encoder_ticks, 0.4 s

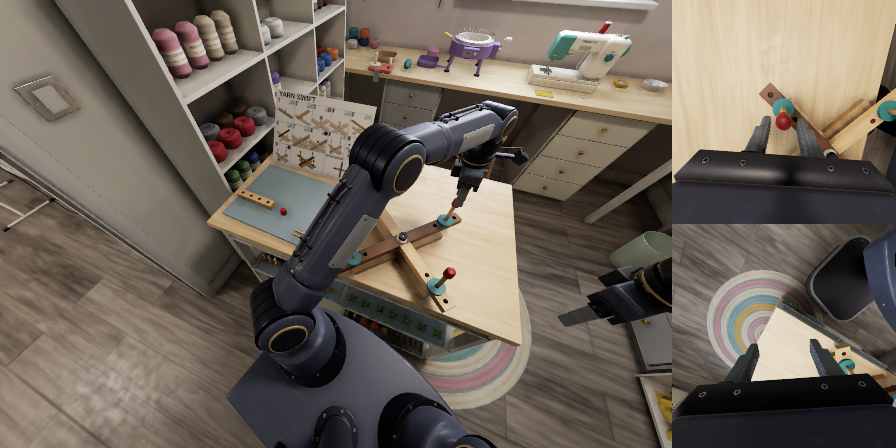R joints -3 8 2 99 -21 75 -40, 406 -262 232, 0 0 -100, -77 64 0, 70. L joints -27 54 -15 50 0 80 120, 606 29 195, 3 -13 -99, -98 -22 0, 36. Torso joints 469. Base. Head 37 54. Camera 32 44 674, 47 36 -81, 61 -80 0
2018,2137,2068,3179,1808,2904,1595,70,1745,2657,1877,2611,2046,2959,3408,36,469,0,0,2048,2473,2658

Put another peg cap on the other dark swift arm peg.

2018,2137,2068,3179,1808,2904,1594,70,1781,2534,1912,2775,1989,2926,3257,36,469,0,0,2048,2472,2658
